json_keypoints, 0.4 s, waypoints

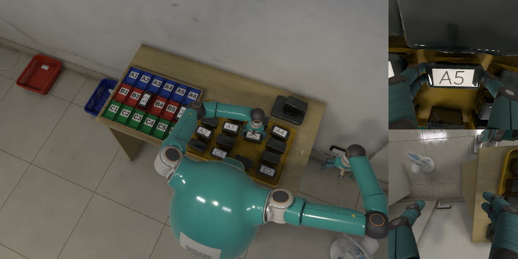R 349 -444 212, 0 -1 -100, 1 100 -1, 110, tips 0 -64 146, 12 63 146, -12 63 146. L 454 -20 42, 0 -1 -100, 10 -100 1, 97, tips 0 59 146, 12 -55 147, -12 -55 147. Base. Camera -323 -130 1753, 36 22 -90, 40 -91 -6
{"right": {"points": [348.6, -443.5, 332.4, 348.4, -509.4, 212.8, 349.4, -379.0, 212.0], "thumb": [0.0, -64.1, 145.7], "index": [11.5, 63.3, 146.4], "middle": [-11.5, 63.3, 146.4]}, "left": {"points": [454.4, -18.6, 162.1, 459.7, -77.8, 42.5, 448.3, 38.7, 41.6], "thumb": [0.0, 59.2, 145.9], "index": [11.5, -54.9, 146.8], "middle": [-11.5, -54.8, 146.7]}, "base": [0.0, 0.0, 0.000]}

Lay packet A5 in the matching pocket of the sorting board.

{"right": {"points": [348.5, -443.9, 333.1, 348.8, -509.2, 213.0, 348.7, -378.5, 213.1], "thumb": [0.0, -64.4, 145.6], "index": [11.5, 63.6, 146.4], "middle": [-11.5, 63.6, 146.3]}, "left": {"points": [454.2, -18.8, 183.4, 458.6, -68.8, 63.8, 449.0, 29.6, 63.1], "thumb": [0.0, 43.0, 146.3], "index": [11.5, -43.7, 147.1], "middle": [-11.5, -42.5, 146.9]}, "base": [0.5, 0.1, 0.000]}
